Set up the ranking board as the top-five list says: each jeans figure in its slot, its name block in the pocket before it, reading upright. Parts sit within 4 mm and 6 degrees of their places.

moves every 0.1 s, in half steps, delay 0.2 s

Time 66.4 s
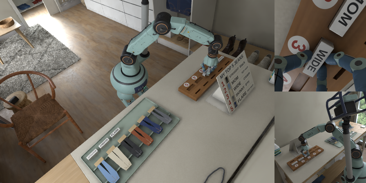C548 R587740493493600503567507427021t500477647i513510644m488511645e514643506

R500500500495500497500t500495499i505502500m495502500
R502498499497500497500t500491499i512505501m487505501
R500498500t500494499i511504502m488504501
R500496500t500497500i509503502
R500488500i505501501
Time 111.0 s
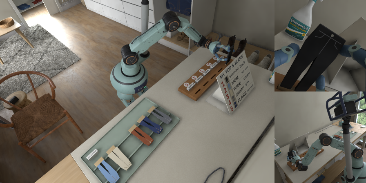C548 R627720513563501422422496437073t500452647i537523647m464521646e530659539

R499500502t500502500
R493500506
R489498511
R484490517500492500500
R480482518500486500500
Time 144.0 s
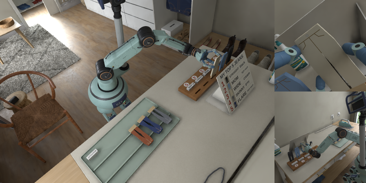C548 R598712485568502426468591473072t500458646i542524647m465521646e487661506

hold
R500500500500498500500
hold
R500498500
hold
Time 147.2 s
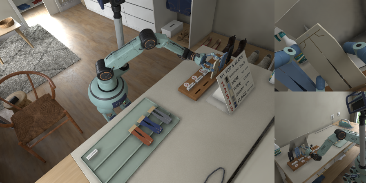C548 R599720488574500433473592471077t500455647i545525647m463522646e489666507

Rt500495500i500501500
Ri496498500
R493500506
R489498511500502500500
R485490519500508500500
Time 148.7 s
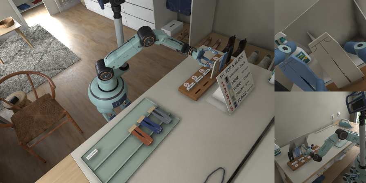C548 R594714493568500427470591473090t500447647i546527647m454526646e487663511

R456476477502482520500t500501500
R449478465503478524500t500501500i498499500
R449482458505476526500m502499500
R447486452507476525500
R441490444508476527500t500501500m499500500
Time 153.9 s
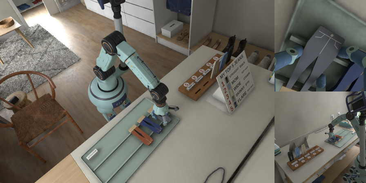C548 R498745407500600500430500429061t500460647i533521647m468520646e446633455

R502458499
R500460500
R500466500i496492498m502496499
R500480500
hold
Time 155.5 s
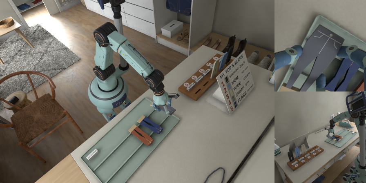C548 R505726410518598492432507427061t500459647i533519646m469519646e436624466

R542472532483496467500
R545472535482496466500
R550472536482498466500
R552472537481498468500
R556472543481498468500
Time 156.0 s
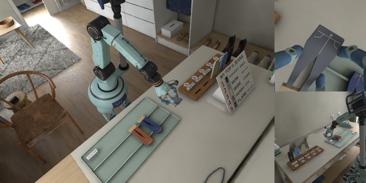C548 R517717419548585478437516424061t500459647i533519646m469518646e427619475

R561470547481498468500
R564470551477500469500
R567470554477502471500
R571470559475502472500
R572472559474504472500
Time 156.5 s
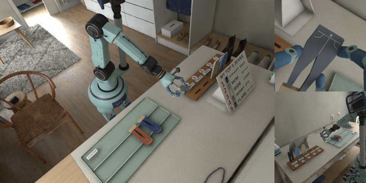C548 R533709430571561464444518420061t500459647i533519646m469518646e426618478

R575478562474508474500
R578486565473510476500
R582500571471512479500
R580512571470514481500
R575526568471518485500
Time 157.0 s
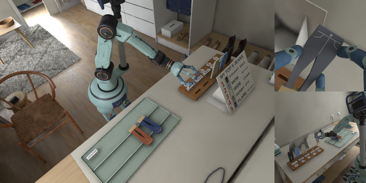C548 R554702446579532448442512419061t500459647i533519646m469518646e442623479

R572538565472522487500
R559540554478518489500
R547538543483512492500
R530528527490508494500
R518520514
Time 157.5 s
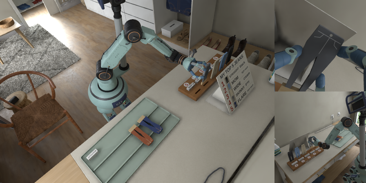C548 R574709463572507431430501428061t500459647i532519646m469518646e472641491

R507508504
R502502501499498498500
R500500500
hold
hold
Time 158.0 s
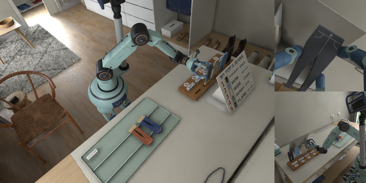C548 R579713467569502428428500431061t500459647i532519646m469518646e479649495

R498504501
R496508501501500502500
R495508504
R495508504
R497510503498500501500
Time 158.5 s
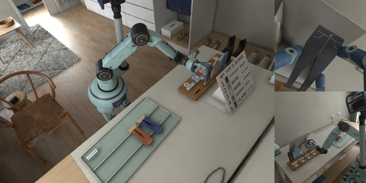C548 R578714467570502428428500430061t500459647i532519646m469518646e479649495

R498512501
R500512500
R500512500
R500512500
R500510500
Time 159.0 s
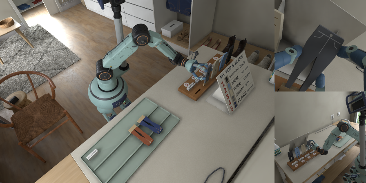C548 R578717468570502428428499430061t500459647i532519646m469518646e480650496

R500510500
R500512500
hold
hold
hold
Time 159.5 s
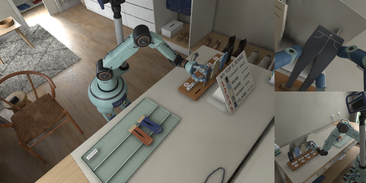C548 R578720468569502428428499431061t500459647i533519646m469518646e482652496

R500500500500510500500t500508499i498495500m498497500
R501500502500518500500t500506499i499496500m498498500
R501500504500512500500i500496500m498500500
Rt500504499i500497499
Rt500501500i500499500m500499500
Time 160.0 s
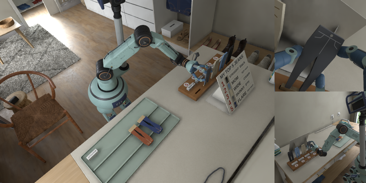C548 R578720468564502423423499436062t500459647i533520647m467519646e483654498

Rt500499500i501500500m500499500
Rt500497500i503501500m498501500
Rt500495500i504502500m496502500
hold
Rt500499500i503502500m496502500
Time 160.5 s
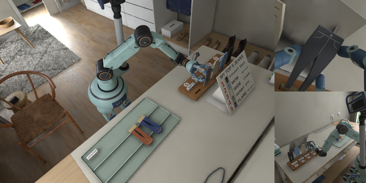C548 R577720468563502423423499437066t500456647i535521647m466519646e483655498

Ri503501500m497502500
R499500502
R493500506
R489498511
R484492517500494500500
R480482518500488500500
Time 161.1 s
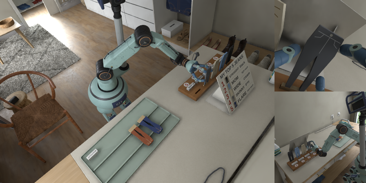C548 R577720469563502423423499437074t500454647i539523647m462522646e483654498

R482474516500488500500
R487472512500492500500
R494482508
hold
hold
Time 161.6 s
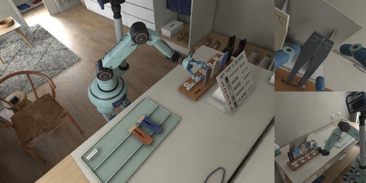C548 R573715473569502428428499431074t500454647i539523647m461522646e478648498

R499500498
hold
hold
hold
hold
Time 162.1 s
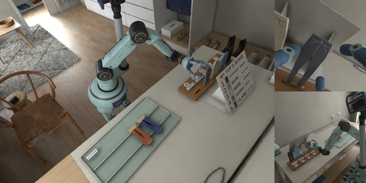C548 R572714473569502428428499431074t500454647i539523647m461522646e477647498

R489498497502498501500t500498500i503501500m497502501
R473494491505496505500
R452492478512490507500i502501500
R438494465521486507500m499501500
R426496452529486506500
R420498444533488507500
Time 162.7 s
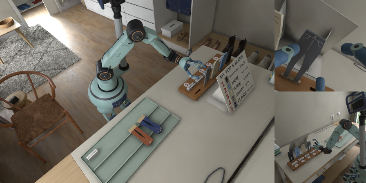C548 R567714471572507431431500428079t500453647i541524647m459524647e472641495

R419502440537492506500
R422506435538498504500
R426508429537502504500
R430508426537506504500
R431508426537510506500
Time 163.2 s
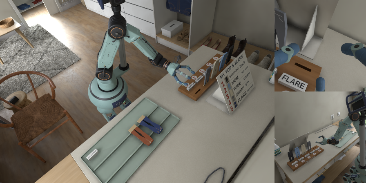C548 R545715456577530444438520425080t500452647i541524647m459524647e448625482

R434508427535512507500
R438508428535514507500
R441508429535514507500
R443506429534516509500
R443506431532518512500
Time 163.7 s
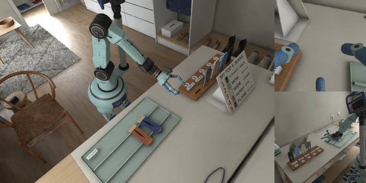C548 R527718436571552452430540441080t500452647i541524647m459524647e428618478

R447506436530518512500
R452506439528518513500
R452506441530516517500
R450508441528518519500
R451510445526518520500
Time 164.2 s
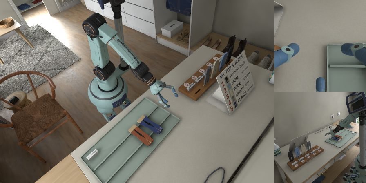C548 R511719419558571460418547466080t500452647i541524647m459524647e422617479

R455508450525518522500
R461508457523518525500
R464510460523516525500
R468512465522516525500
R469516471522516527500
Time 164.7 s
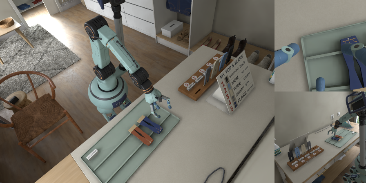C548 R498722405536589473407535492080t500452647i541524647m459524647e425619474

R472522475521514530500
R478528479518512528500
R481534483515510525500
R484536486514508521500
R489530489510506514500
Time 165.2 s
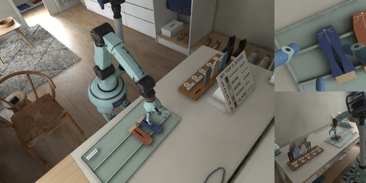C548 R489727398509599489401510510080t500452647i541524647m459524647e434624463

R492524494504504507500
R496514499
hold
hold
R502506499502500499500
